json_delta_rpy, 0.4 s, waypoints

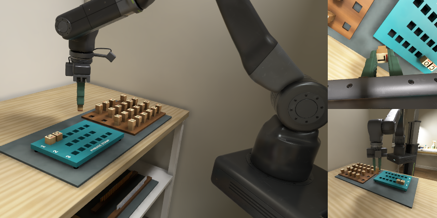R 538 378 113, 1 0 -100, -97 25 -1, 19. Base. Camera -258 613 403, 77 -54 -34, -53 -84 13

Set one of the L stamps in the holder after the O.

{"arm": {"position": {"x": -65.6, "y": 54.5, "z": -5.1}, "rotation": {"roll": 0.1, "pitch": 0.2, "yaw": 37.1}, "grip": 0.00}}
